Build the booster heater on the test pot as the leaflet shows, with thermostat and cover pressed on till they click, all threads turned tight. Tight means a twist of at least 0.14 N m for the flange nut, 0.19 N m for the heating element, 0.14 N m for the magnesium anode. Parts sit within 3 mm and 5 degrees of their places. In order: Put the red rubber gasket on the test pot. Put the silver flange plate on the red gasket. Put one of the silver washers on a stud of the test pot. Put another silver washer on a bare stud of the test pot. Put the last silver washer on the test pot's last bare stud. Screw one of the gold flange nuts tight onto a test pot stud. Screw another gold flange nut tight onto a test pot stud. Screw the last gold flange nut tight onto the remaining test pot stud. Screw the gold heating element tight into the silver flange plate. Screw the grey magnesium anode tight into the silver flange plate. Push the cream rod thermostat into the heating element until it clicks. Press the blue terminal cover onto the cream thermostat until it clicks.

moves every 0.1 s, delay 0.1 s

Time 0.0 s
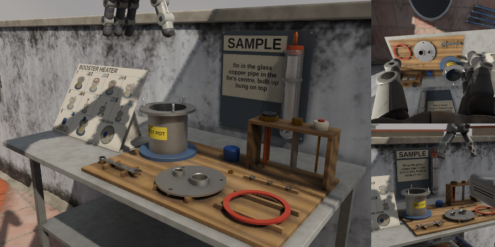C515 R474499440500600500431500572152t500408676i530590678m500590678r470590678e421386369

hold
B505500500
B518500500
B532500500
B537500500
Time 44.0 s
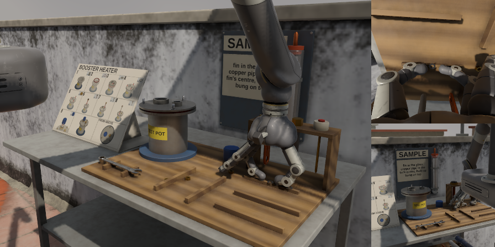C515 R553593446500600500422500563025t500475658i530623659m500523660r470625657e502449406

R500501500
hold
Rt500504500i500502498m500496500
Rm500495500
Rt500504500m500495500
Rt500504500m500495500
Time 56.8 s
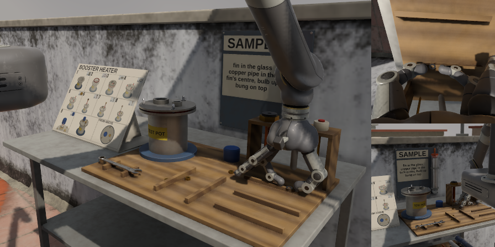C515 R563593438500600500423500564024t500475658i530625657m500522660r470625657e505453399

Rm500495500
Rt500503500m500495500
Rt500503500m500495500
Rt500503500m500495500
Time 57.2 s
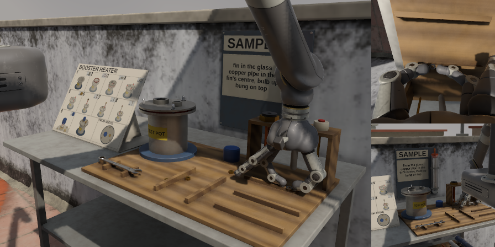C515 R563593438500600500423500564013t500480658i530625657m500516660r470625657e505453399

Rt500504500m500495500
Rt500504500m500495500
Rt500500499m500499500
Rt500501498i500497502m500496497r500498502
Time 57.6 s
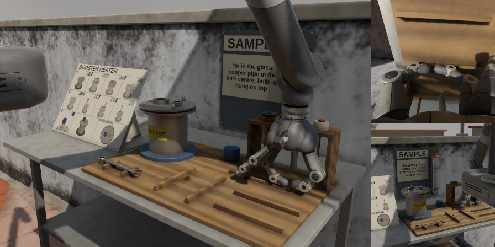C515 R563593438500600500423500564007t500482659i530625657m500512661r470625657e505452399

Rt500502498i500493506m500495497r500494505
Rt500504498i500493506m500495497r500491508
Ri500492506r500492506
Ri500492506r500492506
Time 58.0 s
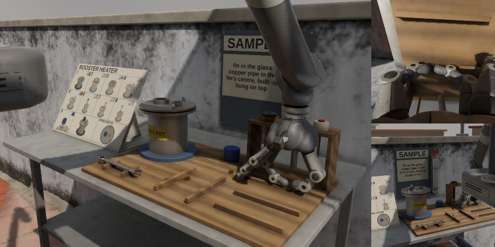C515 R563593438500600500423500564007t500482658i530617663m500512660r470617664e505453399

Ri500492506r500493505
Rt500503499i500492505r500492505
Ri500493505r500494504
R499492501i500495503r500495503
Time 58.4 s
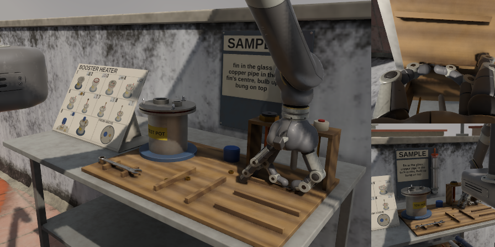C515 R563593438500600500423500564007t500482658i530608670m500512660r470608670e505453399

R498477502i500495503r500495503
R493462506i500498501
R483453512500499500500i500498501r500497501
R473452520
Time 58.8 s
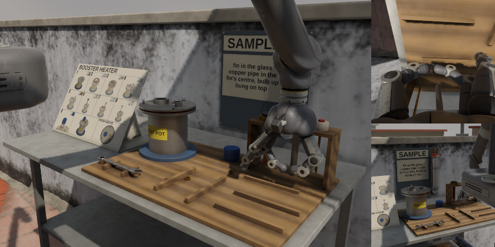C515 R559578440501600501422500563007t500482658i530604672m500512660r470603673e501440399

R466456526499499501500i500498501r500497501
R461462529499499501500e471466514
R459466531500499500500
R457470532500499501500i500498501m500495498
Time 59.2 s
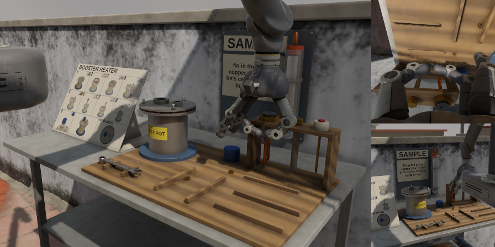C515 R543561453501600501422500562007t500482658i530602673m500512660r470600673e488424404

R456472533500499501500
R455475533499499501500
R454478534499499501500
R453480535
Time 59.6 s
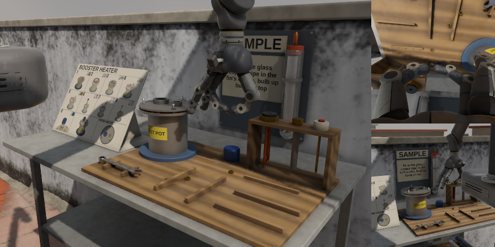C515 R523549467500600500421500561007t500482658i530601674m500512660r470600673e476415409

R453482535500498500500
R453484535
R452486535500499501500
R452488535500499501500
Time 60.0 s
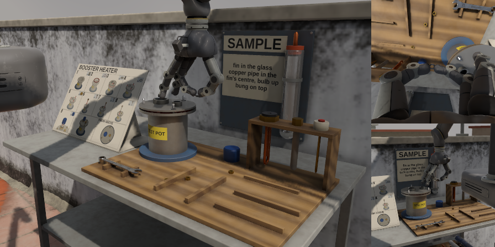C515 R501542483500600500420500559007t500481658i530601674m500512660r470600673e465411415

R452491536
R451494536500499501500
R450498536500498501500
R453505535
